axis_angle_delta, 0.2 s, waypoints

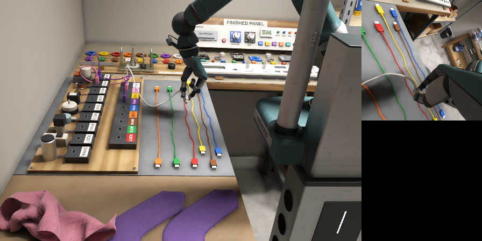R 261 398 92, -30 35 -88, 17 -89 -42, 1, tips 15 36 124, 16 58 125, 7 45 64. Base. Camera -821 524 608, 87 -9 -49, -7 -100 6

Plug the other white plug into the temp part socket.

position: 1.1 -0.1 0.4; rotation: 0.48 -0.41 -0.78 4.0; gripper: 0.0; thumb: 0.1 0.9 -0.3; index: 0.2 -1.1 -0.4; middle: 0.0 0.0 0.0
base: 0.0 0.0 0.0
